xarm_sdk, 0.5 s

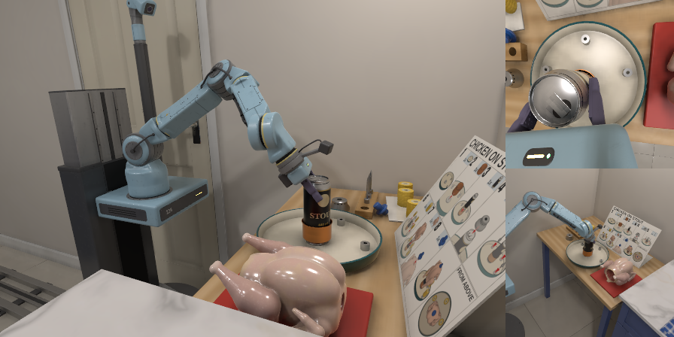R 733 -149 140, 59 10 -80, 17 -99 0, 65. Base. Camera 899 -835 401, -42 87 -26, 91 42 -5
arm.set_servo_cartesian([733.0, -149.2, 140.0, -179.8, -37.0, 9.6])
arm.set_gripper_position(773)
base.move(0.0, 0.0, 0.0)

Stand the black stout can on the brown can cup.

arm.set_servo_cartesian([733.6, -150.3, 138.2, -179.8, -36.8, 9.6])
arm.set_gripper_position(850)
